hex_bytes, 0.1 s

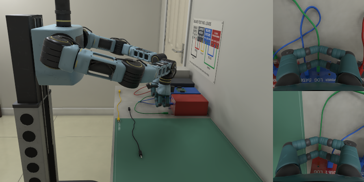R 136 473 1116, -10 99 -1, -12 0 99, 0, tips 19 -5 111, 19 6 109, -19 6 107, -19 -6 107. L 125 475 1274, -3 100 0, -6 -1 100, 0, tips 19 6 110, 19 -5 110, -19 -6 107, -19 6 107. Base. Camera 509, 1 33 95, 100 -3 0

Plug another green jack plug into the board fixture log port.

7D17FE7F38047FB7F7FFF8008008008008008008008008008008008007CD8027F8800800800FFF800800800800800800800800800800800800800800800
